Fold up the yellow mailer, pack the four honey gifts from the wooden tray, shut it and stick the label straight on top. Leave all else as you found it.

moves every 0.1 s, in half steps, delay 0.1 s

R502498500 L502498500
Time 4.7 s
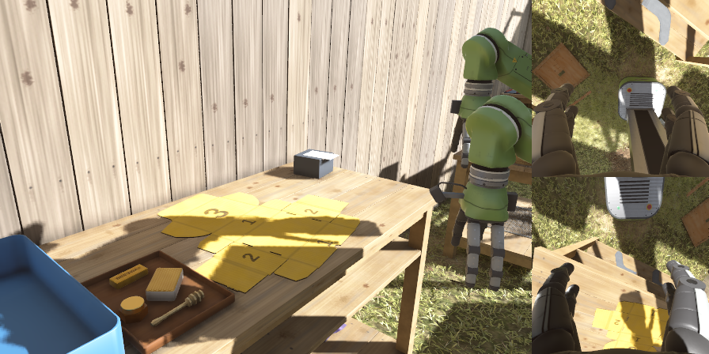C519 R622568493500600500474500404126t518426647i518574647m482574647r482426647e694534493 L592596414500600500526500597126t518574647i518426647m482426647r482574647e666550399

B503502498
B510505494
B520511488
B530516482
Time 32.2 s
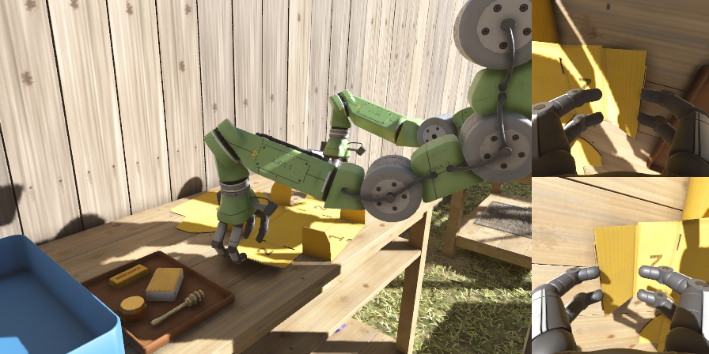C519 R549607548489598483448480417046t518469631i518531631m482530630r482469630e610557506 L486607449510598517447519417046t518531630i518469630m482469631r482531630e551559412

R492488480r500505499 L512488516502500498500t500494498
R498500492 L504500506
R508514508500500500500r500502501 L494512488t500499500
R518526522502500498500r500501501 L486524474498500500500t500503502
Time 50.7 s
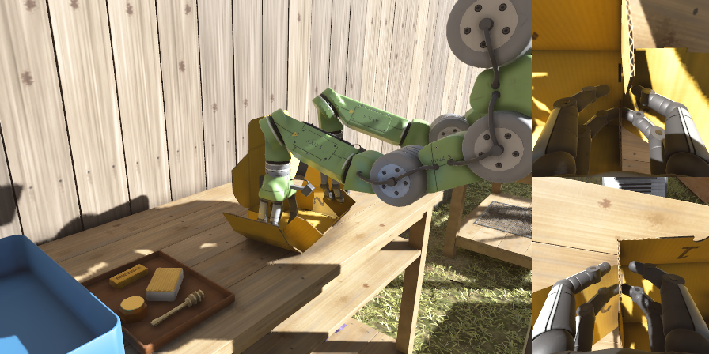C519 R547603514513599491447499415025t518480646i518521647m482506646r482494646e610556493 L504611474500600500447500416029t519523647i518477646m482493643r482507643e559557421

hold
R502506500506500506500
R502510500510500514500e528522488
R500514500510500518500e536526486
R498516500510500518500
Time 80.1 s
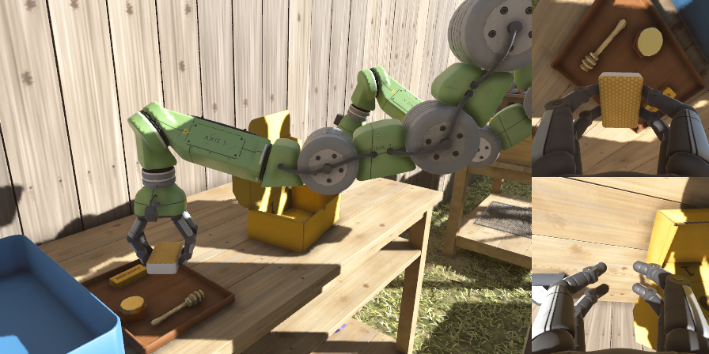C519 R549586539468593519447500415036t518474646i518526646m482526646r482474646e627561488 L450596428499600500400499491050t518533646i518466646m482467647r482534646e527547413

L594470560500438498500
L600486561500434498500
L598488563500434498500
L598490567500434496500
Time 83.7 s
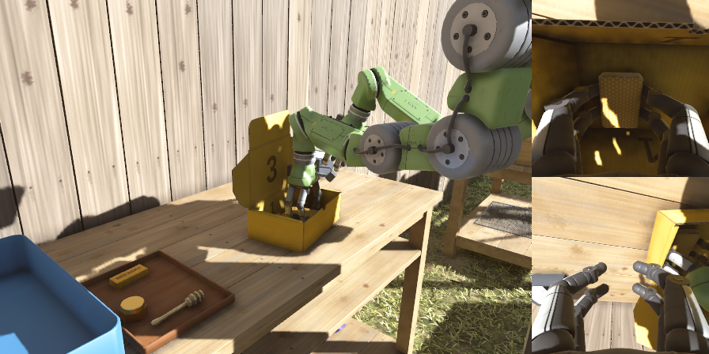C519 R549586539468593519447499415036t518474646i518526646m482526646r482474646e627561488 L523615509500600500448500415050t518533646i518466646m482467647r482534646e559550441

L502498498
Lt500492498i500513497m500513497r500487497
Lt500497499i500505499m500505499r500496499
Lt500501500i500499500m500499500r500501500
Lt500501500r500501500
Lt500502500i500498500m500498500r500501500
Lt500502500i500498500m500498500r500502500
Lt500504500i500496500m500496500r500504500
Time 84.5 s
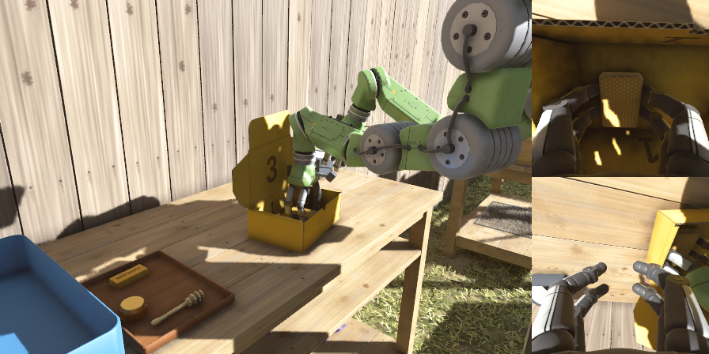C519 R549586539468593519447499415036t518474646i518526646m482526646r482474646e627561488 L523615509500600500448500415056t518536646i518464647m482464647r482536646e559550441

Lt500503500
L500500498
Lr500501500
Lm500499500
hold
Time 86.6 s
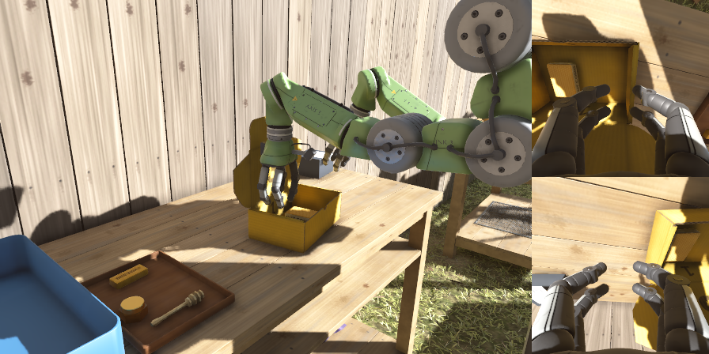C519 R549586539468593519447499415036t518474646i518526646m482526646r482474646e627561488 L501591473500600501448501415033t518525647i518476647m482476646r482525647e557543422

L429498380498484500500i500499500
L429504382498464500500
L427510386498444500500
L429514390498428500500
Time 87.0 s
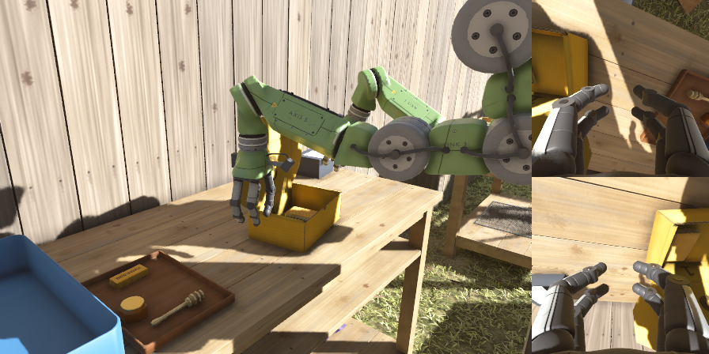C519 R549586539468593519447499415036t518474646i518526646m482526646r482474646e627561488 L486592450501600501469501405034t518525647i518475647m482475646r482525647e553543415

L431516396498420502500
L435518402498416502500
L435516402498416502500
L438516404498418500500
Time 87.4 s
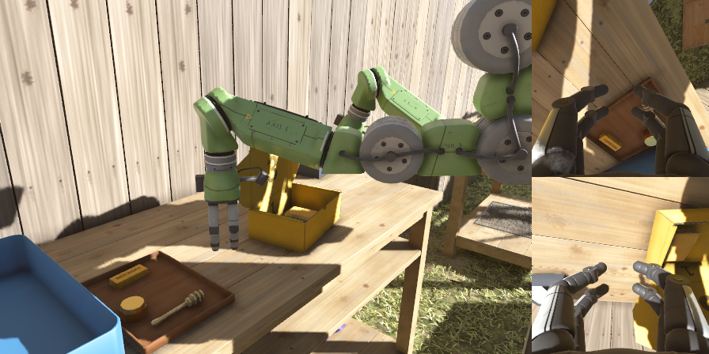C519 R549586539468593519447499415036t518474646i518526646m482526646r482474646e627561488 L472595429501600501526501404034t518525647i518475647m482475646r482525647e546542410

L438516408498422502500
L446514420498430502500
L458510434498442502500
L476504462500466502500
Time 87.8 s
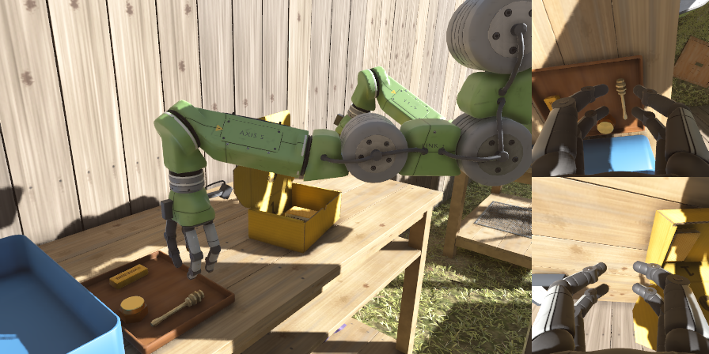C519 R549586539468593519447500415036t518474646i518526646m482526646r482474646e627561488 L461599412501600500570500428034t518525647i518475647m482475646r482525647e537540405

L492500486
hold
hold
hold
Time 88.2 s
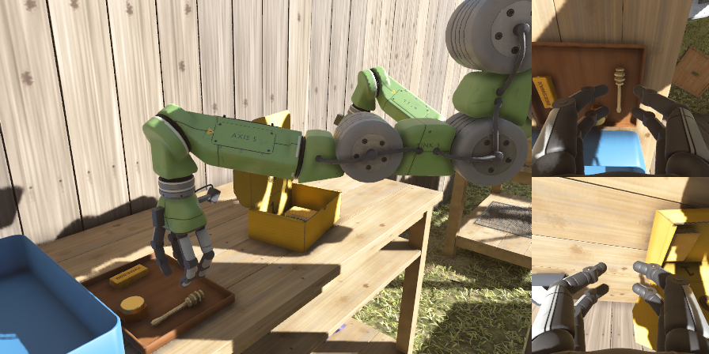C519 R549586539468593519447500415036t518474646i518526646m482526646r482474646e627561488 L460599410500600501573500432034t518525647i518475647m482475646r482525647e537540404

L502500500
hold
L504500502
Le496514502
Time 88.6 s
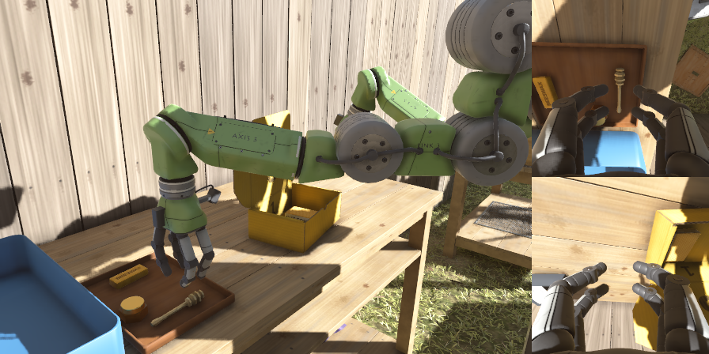C519 R549586539468593519447500415036t518474646i518526646m482526646r482474646e627561488 L460599410500600501573500432034t518525647i518475647m482475646r482525647e537540405

hold
hold
hold
L500524502
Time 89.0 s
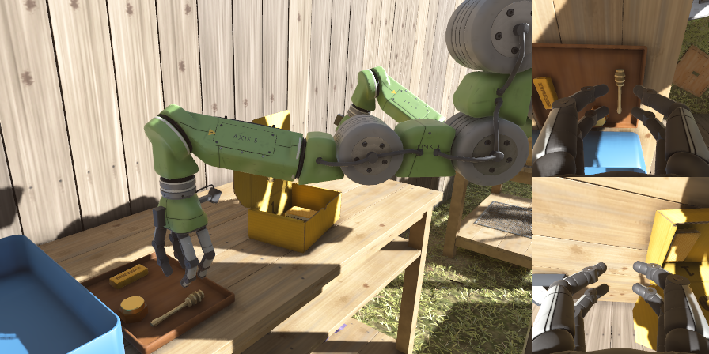C519 R549586539468593519447500415036t518474646i518526646m482526646r482474646e627561488 L460599410500600501573500432034t518525647i518475647m482475646r482525647e537541405

L498550504
L498566506
L498564504
L500552500
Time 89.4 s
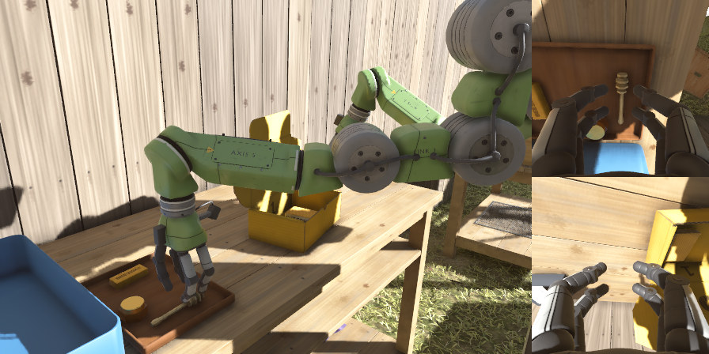C519 R549586539468593519447500415036t518474646i518526646m482526646r482474646e627561488 L459611411500600500573500432034t518525647i518475647m482475646r482525647e536546405

L502538500
L504520500
hold
hold
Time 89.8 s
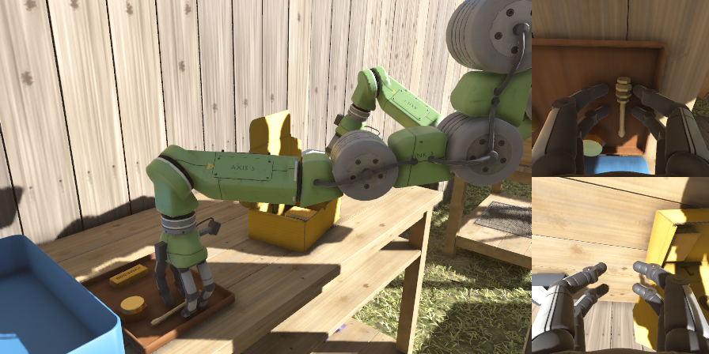C519 R549586539468593519447500415036t518474646i518526646m482526646r482474646e627561488 L459616411500600500573501432034t518525647i518475647m482475646r482525646e536548405

hold
Lt500497500i500503500m500502500r500498500
Lt500495500i500505500m500505500r500495500
hold
Lt500495500i500505500m500505500
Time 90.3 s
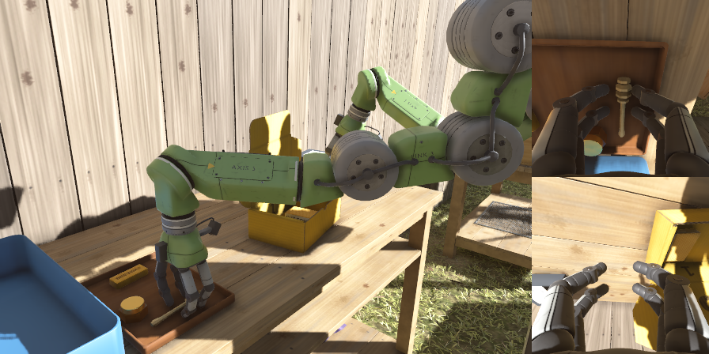C519 R549586539468593519447500415036t518474646i518526646m482526646r482474646e627561488 L459616411500600500573501432027t518521647i518478647m482478646r482523646e536548405

Lt500495500i500505500m500505500r500496500
Lt500495500i500505500r500496500
Lt500495500i500505500m500505500r500496500
Lt500495500i500505500m500505500r500496500
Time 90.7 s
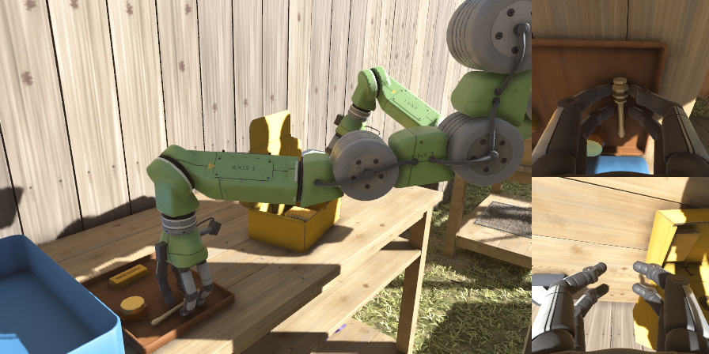C519 R549586539468593519447500415036t518474646i518526646m482526646r482474646e627561488 L459616411500600500573501432019t518517647i518482647m482483646r482519646e536547405

Lt500500499i500500499r500496500e498512502
Lt500500499i500500499m500505500r500496500
Lm500505500r500496500
Lr500496500
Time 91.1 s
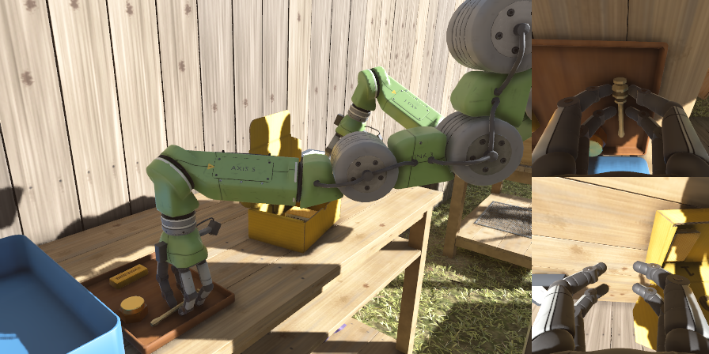C519 R549586539468593519447500415036t518474646i518526646m482526646r482474646e627561488 L459616412500600500573501432020t518517646i518481646m482488646r482515646e536548405

Lt500501500i500499500m500505500r500496500
Lm500505500r500496500
Lr500496500
Lt500497499i500505499m500505498r500496498
Lt500491497i500513496m500512494r500488495
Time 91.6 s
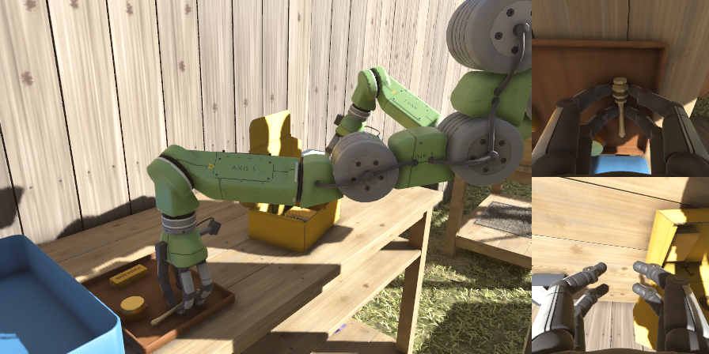C519 R549586539468593519447499415036t518474646i518526646m482526646r482474646e627561488 L459616412499600500573501432021t518518646i518481646m482491647r482513647e536548405

Lt500487495i500519493m500518490r500482491
Lt500487495m500518490r500481491
Li500517493m500518491
hold
hold
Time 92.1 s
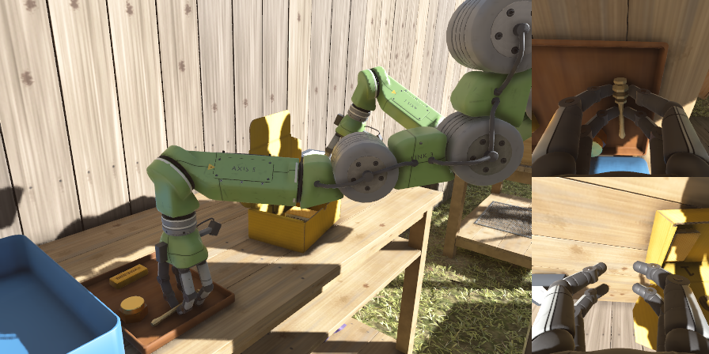C519 R549586539468593519447500415036t518474646i518526646m482526646r482474646e627561488 L459616411500600500573500432016t518516646i518484646m482492646r482511646e536548405

L502482500r500482492
L502460500
L502432500500502500500
L510418504500506500500
L524416524500524500500
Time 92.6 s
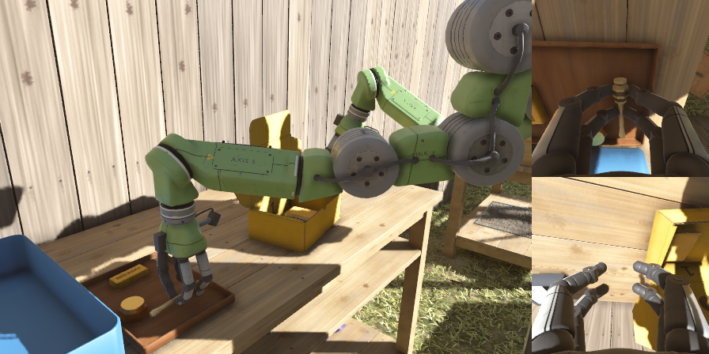C519 R549586539468593519447500415036t518474646i518526646m482526646r482474646e627561488 L459607412500600500572501431016t518516646i518484646m482492646r482511646e537544405

L540428544500542500500
L550450558500556498500
L556474564500564498500
L558488566500566498500
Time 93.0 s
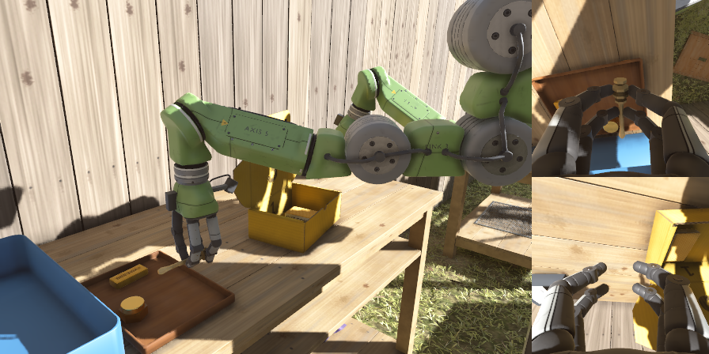C519 R549586539468593519447500415036t518474646i518526646m482526646r482474646e627561488 L467594421500600500548501412016t518516646i518484646m482492646r482511646e544541408

L560492566500566500500
L560492566500564500500
L560492566500564498500
L560490568500566498500
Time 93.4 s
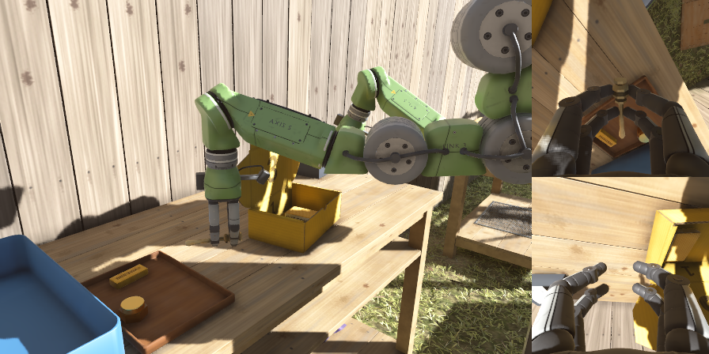C519 R549586539468593519447500415036t518474646i518526646m482526646r482474646e627561488 L479592434499600500503500400016t518516646i518484646m482492646r482511646e552543411

L560490572500564498500
L566494582500560498500
L572496594502552498500
L577500604502536500500m500517492
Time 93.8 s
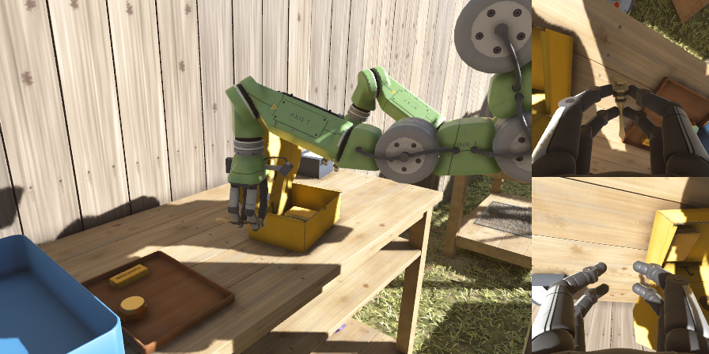C519 R549586539468593519447500415036t518474646i518526646m482526646r482474646e627561488 L492591451500600500459499409016t518516646i518484646m482492646r482511646e559544414

L575502606500520500500
L571504606
L565504604
L558504594
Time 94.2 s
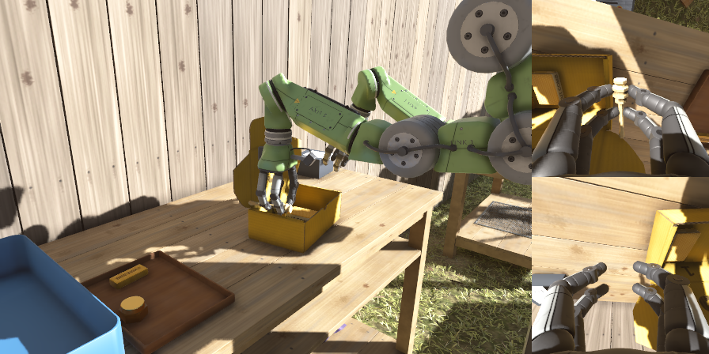C519 R549586539468593519447500415036t518474646i518526646m482526646r482474646e627561488 L507592473499600499447499415016t518516646i518484646m482492646r482511646e561542421

L550504582
L542504566
L534502552
L520500530
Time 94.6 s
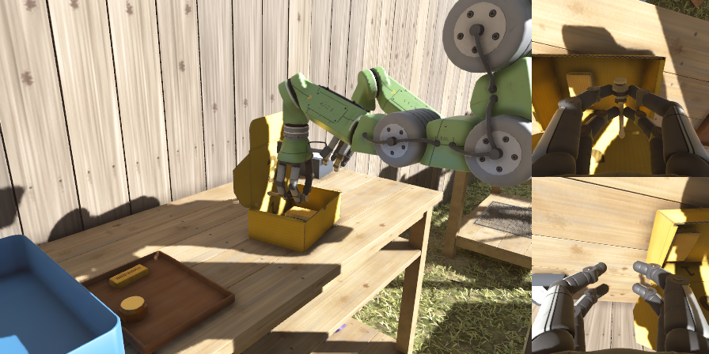C519 R549586539468593519447500415036t518474646i518526646m482526646r482474646e627561488 L517592489500600499448499415016t518516646i518484646m482492646r482511646e561541428

hold
hold
hold
L502498498502500500500
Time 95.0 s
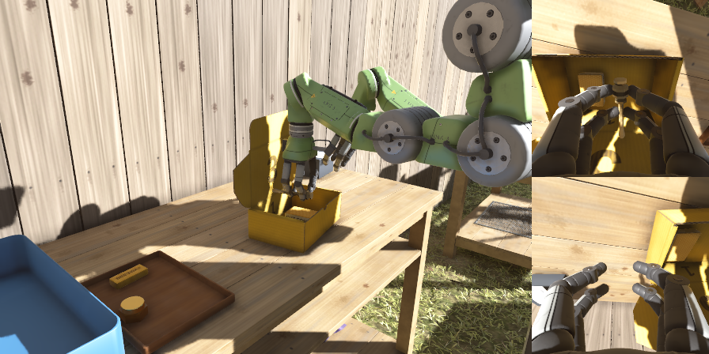C519 R549586539468593519447499415036t518474646i518526646m482526646r482474646e627561488 L518593492500600500448499415016t518516646i518484646m482492646r482511646e561541429

L502504498
L502526498
Re498498500 L500550498e500532500
L500568498
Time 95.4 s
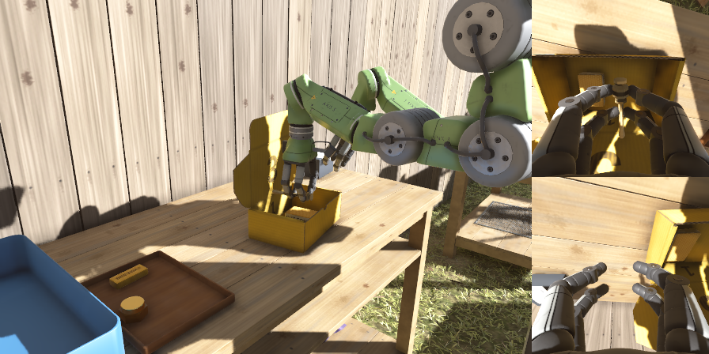C519 R549586539468593519447499415036t518474646i518526646m482526646r482474646e627561488 L518596492500600500448500415016t518516646i518484646m482492646r482511646e561544428

L500574498
L502568498
L502558498
L502544498
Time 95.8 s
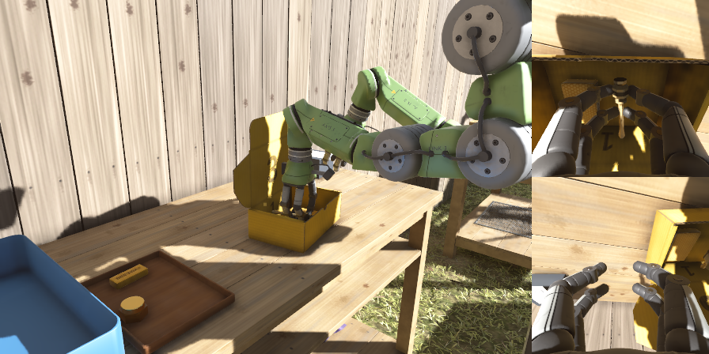C519 R549586539468593519447499415036t518474646i518526646m482526646r482474646e627561488 L518611492500600500448500415016t518516646i518484646m482492646r482511646e562551428

L502532498i500518492m500517492r500483493
L500516498
hold
hold
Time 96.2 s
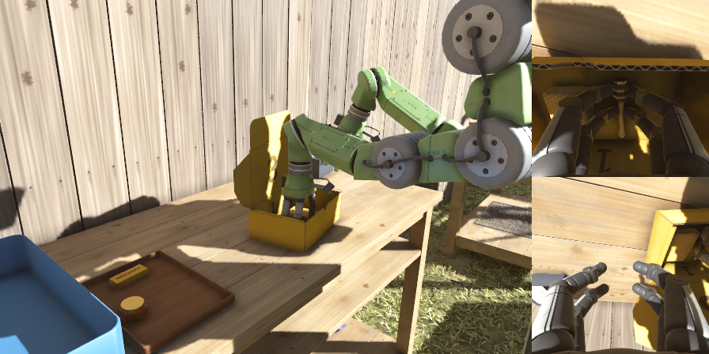C519 R549586539468593519447499415036t518474646i518526646m482526646r482474646e627561488 L518616492500600500448500415015t518516646i518484645m482492646r482511646e562552428

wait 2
Lt500494498i500509497m500509497r500491497
Lt500500501i500501500m500501500r500499500
Lt500501500i500499500m500499500r500501500
Lt500501500i500498500m500498500r500502500
Lt500502499m500498499r500502499
Lt500503500i500498500m500497500r500503500
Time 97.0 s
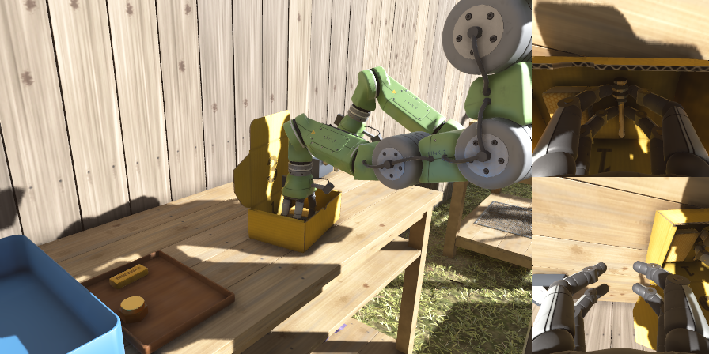C519 R549586539468593519447499415036t518474646i518526646m482526646r482474646e627561488 L518616492500600500448500415019t518518646i518482646m482490646r482513646e562552428

Lt500506500i500494500m500489500r500509500
Lt500507501i500493501m500488501
Lt500507501i500492501m500488501r500509501
Lt500506501i500493501m500491501
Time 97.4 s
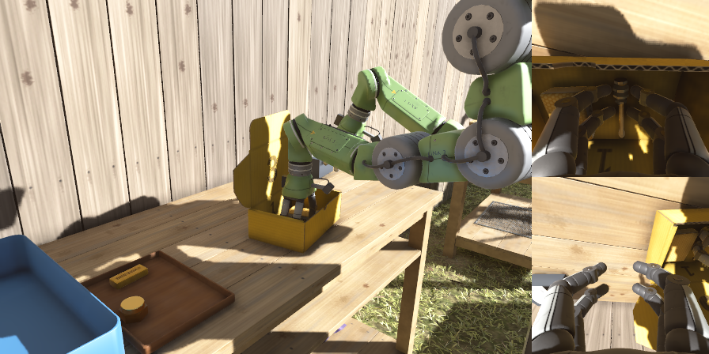C519 R549586539468593519447499415036t518474646i518526646m482526646r482474646e627561488 L518616492500600500448500415029t518523646i518478646m482482646r482520646e562552428

Lt500500501i500498501m500495501r500501501
L502502500t500496499i500506499m500505499r500494499
Lt500490497i500515496m500514496r500487496
Lt500485495i500521493m500521493r500480493
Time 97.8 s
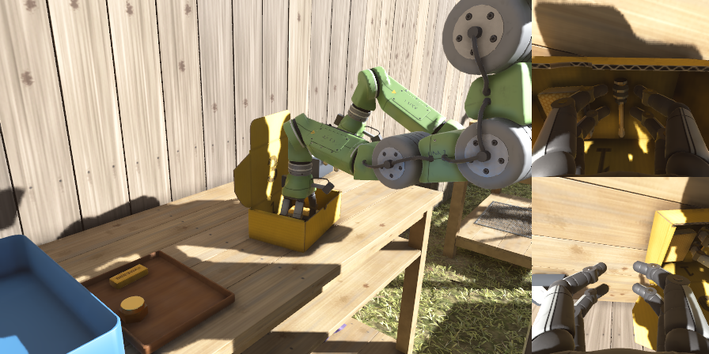C519 R549586539468593519447499415036t518474646i518526646m482526646r482474646e627561488 L518616492500600500448500415031t518524646i518477646m482479646r482520646e562552428

Lm500515495r500486495
L500482498t500511502i500486503m500483503r500517503
L502452498t500514503i500483503m500477504r500522504
L500418498t500515502i500481503m500476503r500523503
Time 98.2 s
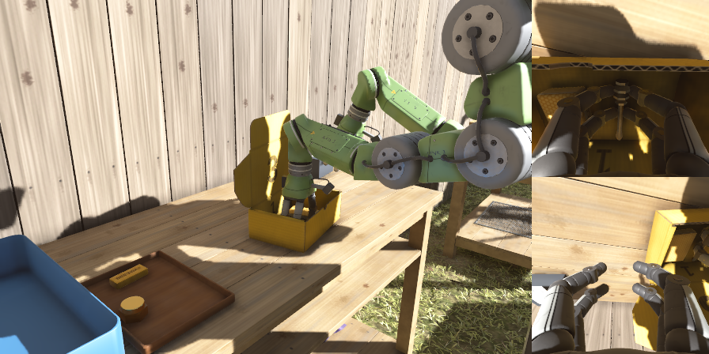C519 R549586539468593519447499415036t518474646i518526646m482526646r482474646e627561488 L518614492500600500448500415024t518522645i518481645m482484645r482517645e562551428

L500396496t500505501i500492501m500491501r500509501
L486402474t500499500i500501500m500499500r500500501
L462430436m500503500r500497500
L442460404t500498500r500497500
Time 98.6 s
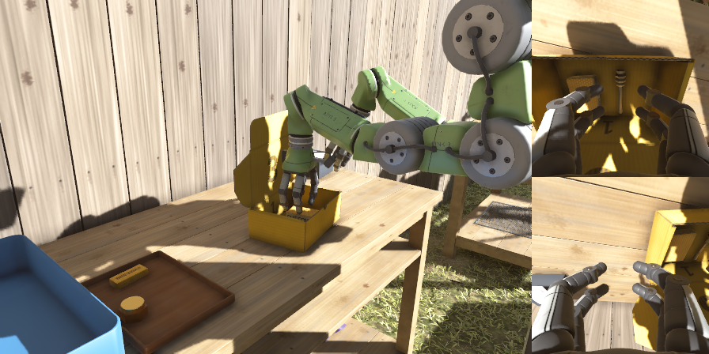C519 R549586539468593519447499415036t518474646i518526646m482526646r482474646e627561488 L516595489499600501448500415044t518530647i518469647m482469647r482531647e561543425

L433478388
L427490386498498500500m500501500
L423494388498494500500
L413498400500480500500
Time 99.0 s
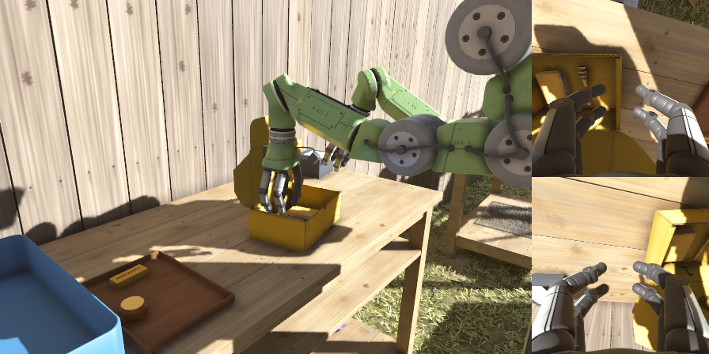C519 R549586539468593519447499415036t518474646i518526646m482526646r482474646e627561488 L502591466500600501448501414041t518529647i518471647m482471647r482529647e560543417

L400504417502462502500
L386508437504444504500
L376510451504432504500
L372512461504426504500
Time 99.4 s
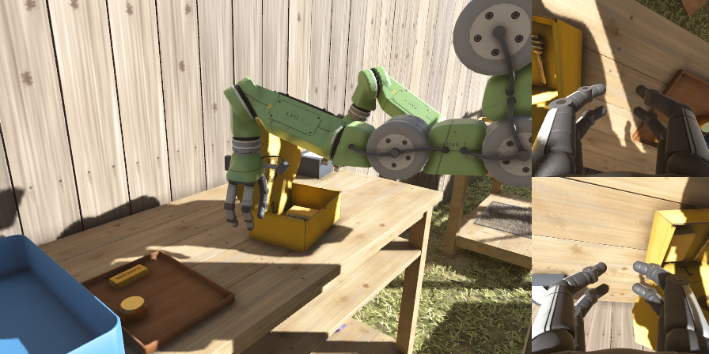C519 R549586539468593519447499415036t518474646i518526646m482526646r482474646e627561488 L480592450499600503476503403041t518529647i518472647m482471647r482529647e547542416

L372512463506422506500
L374512465506422506500
L374512465506422506500
L378510465506424506500
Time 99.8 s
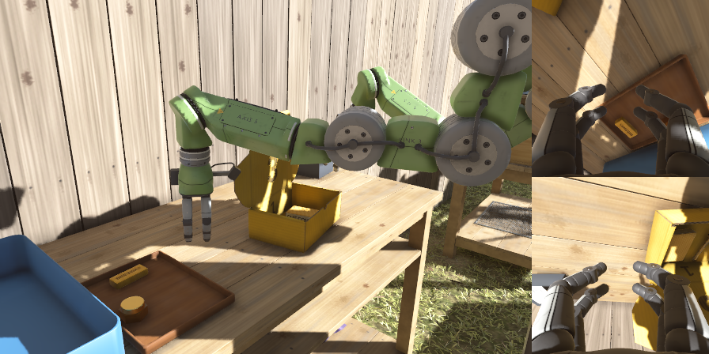C519 R549586539468593519447500415036t518474646i518526646m482526646r482474646e627561488 L454595443496600505530506405041t518529647i518472647m482471647r482529647e528537417

L386508467504430506500
L400508473504440506500
L416506478504448506500
L442504484502462506500
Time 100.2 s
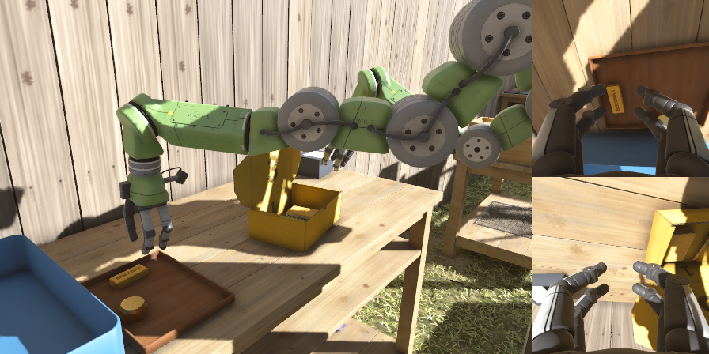C519 R549586539468593519447500415036t518474646i518526646m482526646r482474646e627561488 L431598436492600506569510429041t518529647i518472647m482471647r482529647e510528416

L472498492
hold
hold
hold
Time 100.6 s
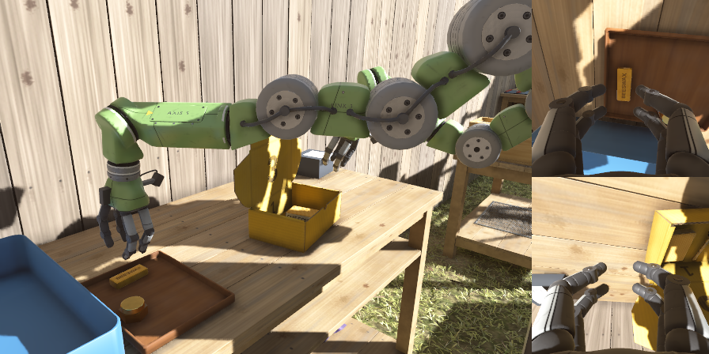C519 R549586539468593519447500415036t518474646i518526646m482526646r482474646e627561488 L425598435489599505577511437041t518529647i518472647m482471647r482529647e508526416

hold
hold
hold
L504496500
hold
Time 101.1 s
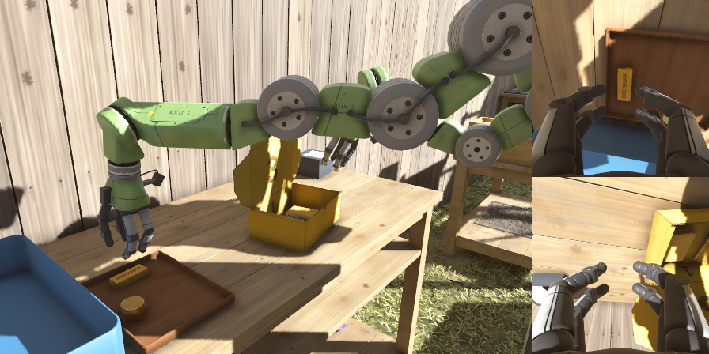C519 R549586539468593519447500415036t518474646i518526646m482526646r482474646e627561488 L425598435489599505577512437041t518529647i518472647m482471647r482529647e508526416

hold
hold
Re498498502 L504524500e498522500
L506550500502498500500
L506566500
